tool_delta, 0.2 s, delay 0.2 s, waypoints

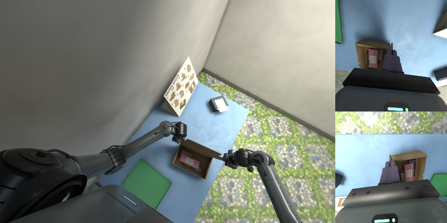R 369 874 8, -1 100 -1, -42 -2 -91, 3. L 66 874 148, 0 100 -2, 42 2 91, 2. Base. Camera 1877, 0 93 36, 100 0 0

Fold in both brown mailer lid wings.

R499504501500500508497 L500496501500500492498 B500500500
